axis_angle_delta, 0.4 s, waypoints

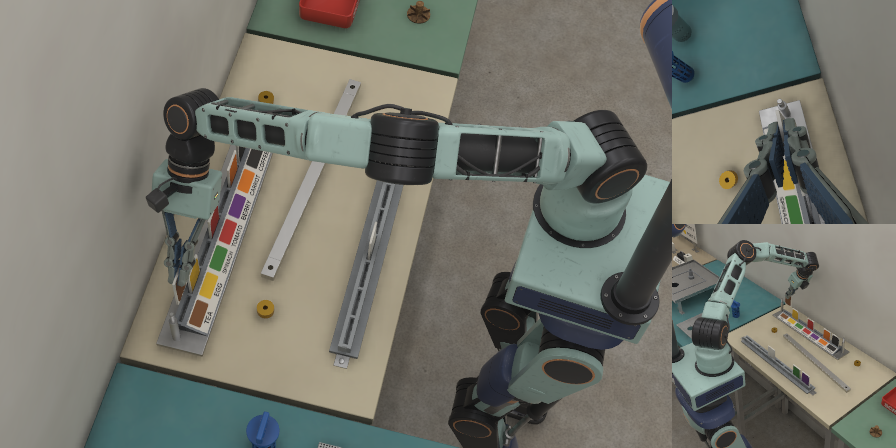R 608 299 996, -5 49 -87, 100 9 0, 3. Base. Camera 122 1053 2585, 15 -50 -85, -94 -33 3

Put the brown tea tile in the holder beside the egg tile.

position: 0.0 0.0 -4.9; rotation: 0.92 -0.25 -0.31 0.7; gripper: 0.0
base: 0.0 0.0 0.0
